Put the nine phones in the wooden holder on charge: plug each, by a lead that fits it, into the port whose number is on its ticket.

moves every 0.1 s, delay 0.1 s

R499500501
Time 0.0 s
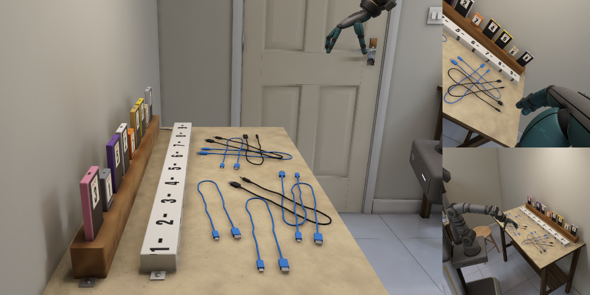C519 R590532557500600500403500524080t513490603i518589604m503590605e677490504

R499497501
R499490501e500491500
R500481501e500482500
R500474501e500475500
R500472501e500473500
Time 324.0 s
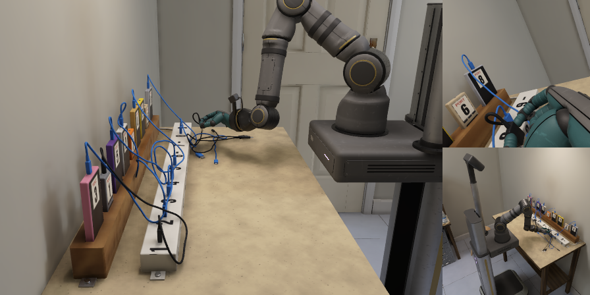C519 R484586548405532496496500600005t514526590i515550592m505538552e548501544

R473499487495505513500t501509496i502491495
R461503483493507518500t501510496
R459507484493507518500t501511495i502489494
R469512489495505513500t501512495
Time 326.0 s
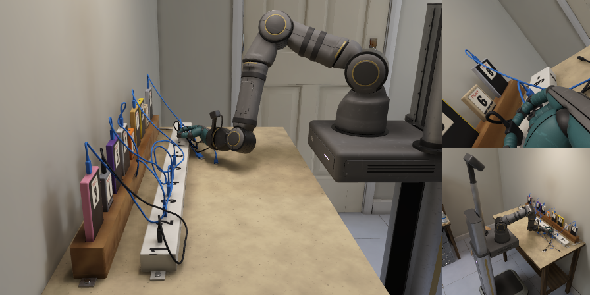C519 R468592542401510503504509600005t515527591i517550592m505538552e537518541

hold
hold
hold
R500501500500499498500
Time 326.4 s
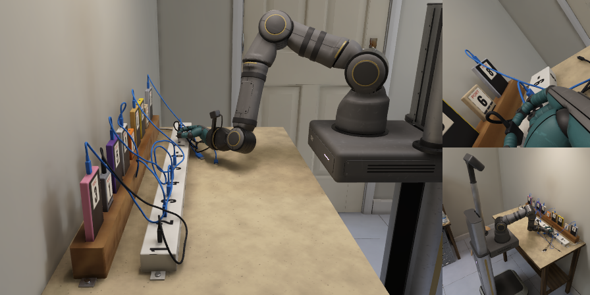C519 R468592542401510503504509600005t515527591i517550592m505538552e537518541

R501501500500498496500
R501500500500498495500
R501500500500499497500
hold
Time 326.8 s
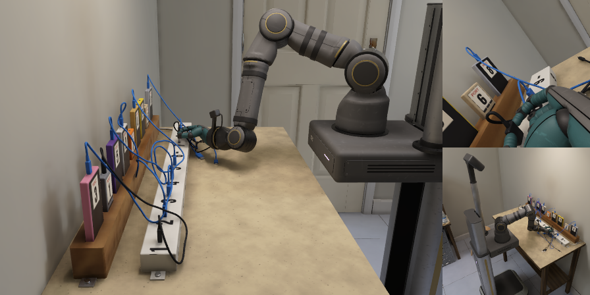C519 R468592542401513501502509600005t515527591i517550592m505538552e537517542

hold
R500501501
R500502501
R500503501
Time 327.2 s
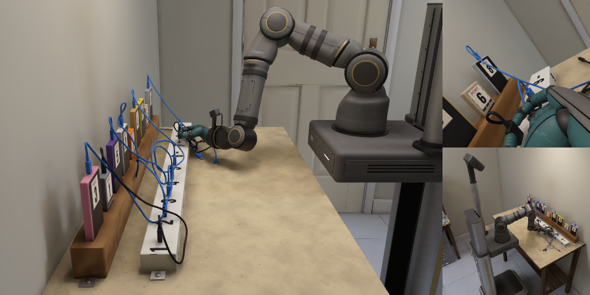C519 R469592542401514501502509600005t515527591i517550592m505538552e537516542

R500504501
R500504500
R500503500
R500503500
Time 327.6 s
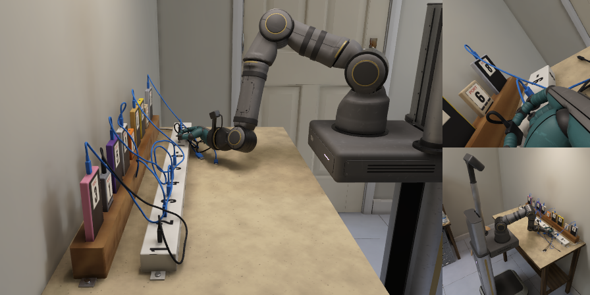C519 R469594542401514501502509600005t515527591i517550592m505538552e537517542

R499503500501500500500t501514493i501487492
Rt501516492i501485491
Rt502518490i503483489
Rt502520488i503481487
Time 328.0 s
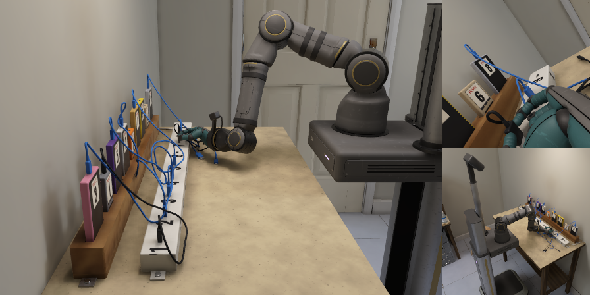C519 R468594542401514501502508600005t515527591i516550592m505538552e537518541

Rt503522487i504479485
Rt503523486i505478484
hold
hold
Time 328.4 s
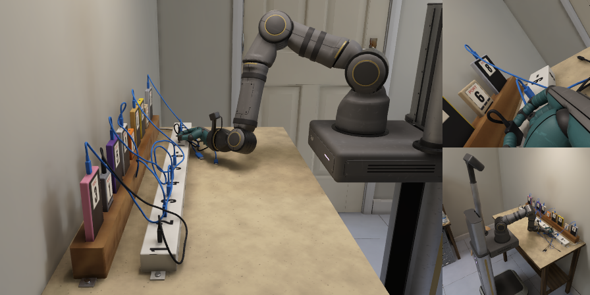C519 R468594542401514501503508600005t515527591i515551592m505538552e537518541

hold
R499501499503500499500
R499501498505499499500
R499502498506499499500
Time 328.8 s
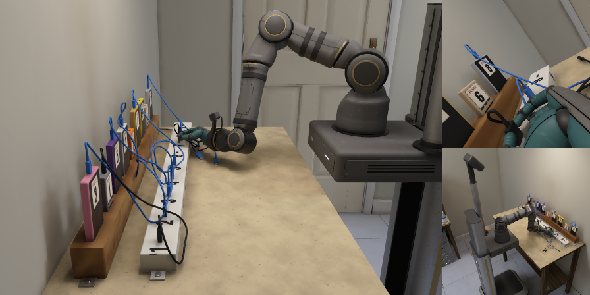C519 R468594542401514502503507600005t515527591i515551593m505538552e536518541

R500503499505499500500
R500505499
R499506499502499500500
R499507499502499500500
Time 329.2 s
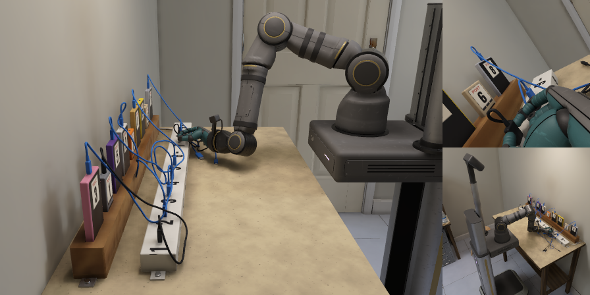C519 R468594542401514502502501600004t516527591i515551593m505538552e536519540

R499507499
R499507499
R499508499
hold
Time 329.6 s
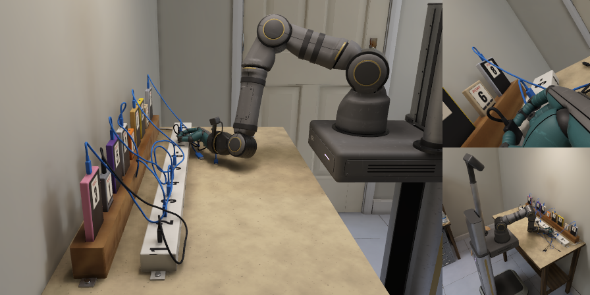C519 R468595542401514501501498600004t517527591i515551593m505538552e535521540

R499509499
R499510499
hold
R499511499
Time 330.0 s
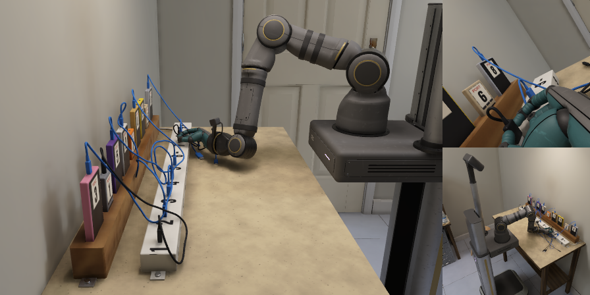C519 R468595542401514502501498600004t518527591i515551593m505538552e535521539

hold
R499511499
hold
hold
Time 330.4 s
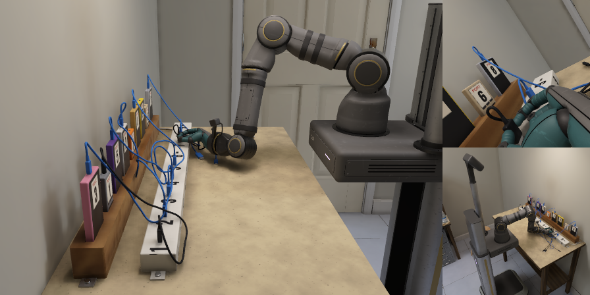C519 R468595542401514502501498600004t518527591i515551593m505537552e535521539

R500511498501500501500
R500511498502500502500
R500512498502500502500
hold
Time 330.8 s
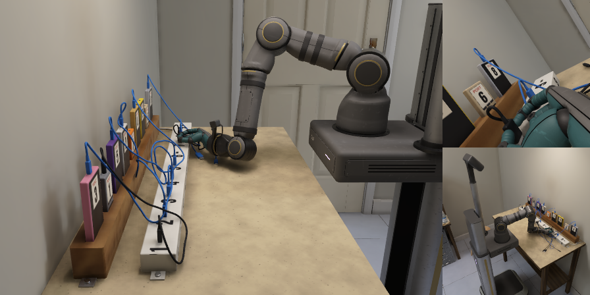C519 R468595542401512502502495600004t519528591i515551593m505538552e534522539

hold
R500511499499499500500
hold
hold
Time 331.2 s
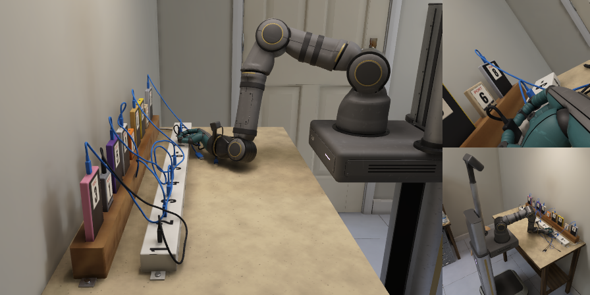C519 R468595542401511502501493600004t519528591i515551593m505538552e534523538

hold
R500512499
R500512499498500501500
hold
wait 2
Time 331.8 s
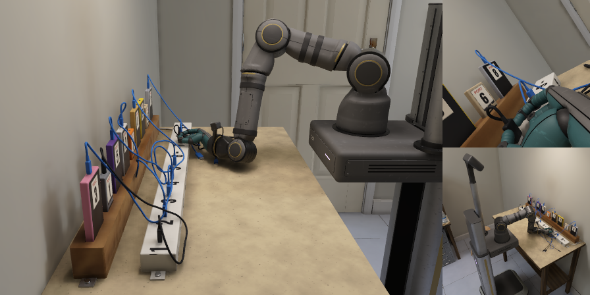C519 R468595542401511502502493600004t519528591i515551593m505538552e534524538

R500513499
R500513499499499500500
hold
hold
R500513499498500500500
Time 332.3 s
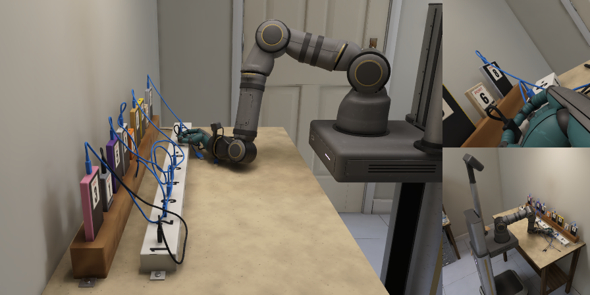C519 R469596542401510502501493600004t519528591i515551593m505538552e534524538

hold
hold
R500514499
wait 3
R500514499
R500514499497499499500
hold
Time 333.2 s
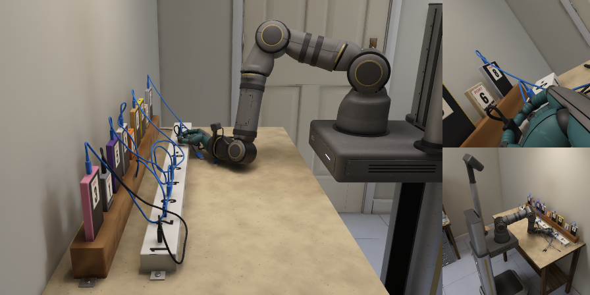C519 R469596542401510502502493600004t519528591i515551593m505538552e534524538

hold
hold
R500510499495500500500t500522485m501500501
R500507499492500501500t499517489i503483488m501500503
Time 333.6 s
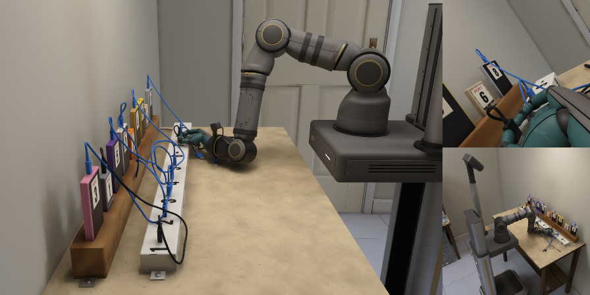C519 R468596542401512502501493600004t519528591i515551593m505538552e534524538

R500504499490500501500t497506497i501494496m501499505
R500503499491500500500t496497499i499503498m500499510
R500502500494499495500t497495500i499504499
R499501501497498489500t498495500i499504499m500501509
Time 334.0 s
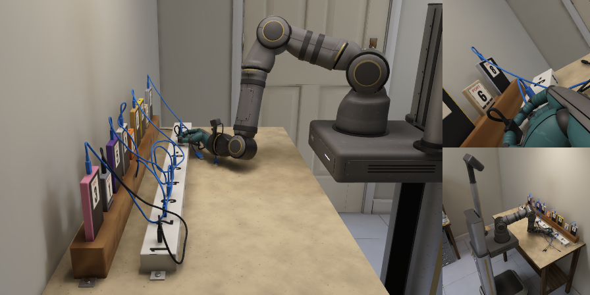C519 R469595542401513501501500600004t516527591i515552592m505536555e535521540

R499500503499497484500i499503499m501502507
R499499504501497482500t500499500m501503506
R499497504502496481500
R499497503502496482500m500502503
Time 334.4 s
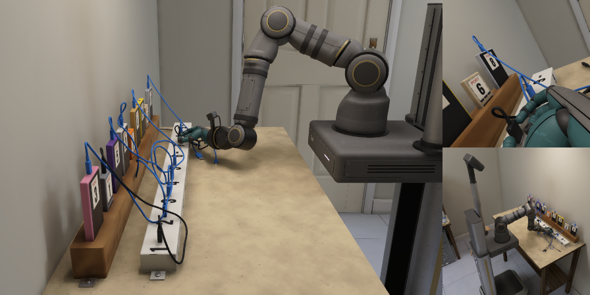C519 R469595542404528499499501600011t514523591i514557591m505536563e538514540

R500497501501497487500i500500501
Ri500499501m500500499
Rt500501500m500499497
hold
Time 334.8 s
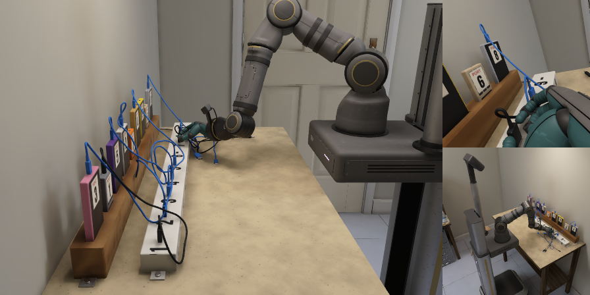C519 R469595542410544496496500600011t514523591i514556591m506538565e541508540

Rm500499498
hold
hold
R499501501
